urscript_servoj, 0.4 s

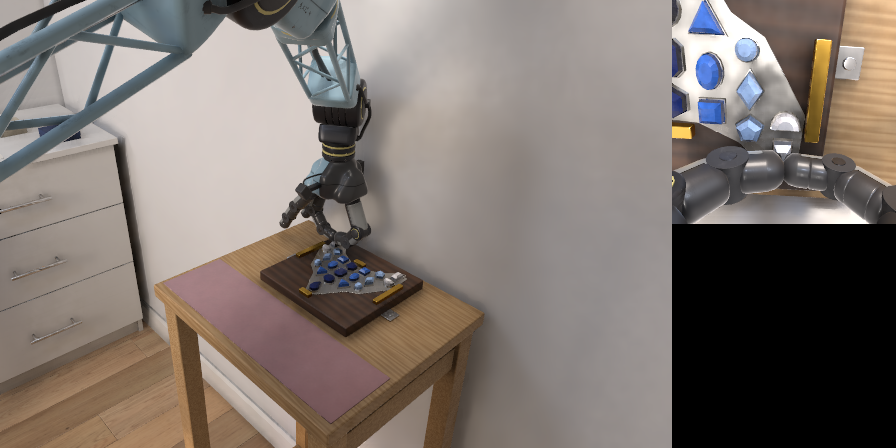R joints 3 64 24 68 -28 53 -58, 889 143 912, 1 0 -100, 12 99 0, 0, tips 0 -12 155, 30 116 164, 0 8 157, -30 118 162. Torso joints 613. Camera 155 -405 1449, 70 53 -48, 61 -79 3
servoj([0.0492, 1.1214, 0.4190, 1.1878, -0.4836, 0.9243, -1.0077])
rq_move(255)
set_thumb([0.000, -0.012, 0.155])
set_index([0.030, 0.116, 0.164])
set_middle([0.000, 0.008, 0.157])
set_ring([-0.030, 0.118, 0.162])
set_torso([0.613])

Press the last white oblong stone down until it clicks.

servoj([0.0560, 1.0974, 0.4200, 1.2209, -0.4803, 0.9179, -1.0045])
rq_move(252)
set_thumb([0.000, -0.017, 0.161])
set_index([0.030, 0.118, 0.163])
set_middle([0.000, 0.014, 0.163])
set_ring([-0.030, 0.118, 0.163])
set_torso([0.612])
